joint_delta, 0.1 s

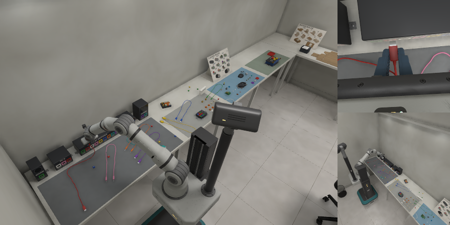R joints 72 55 77 -18 25 31, 265 -710 128, 1 -42 -91, -100 -3 1, 15. Torso joints 585. Base. Camera 617 432 1419, -54 -52 -66, -72 69 6

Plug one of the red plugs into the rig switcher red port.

R499512497494492507485 B500500500
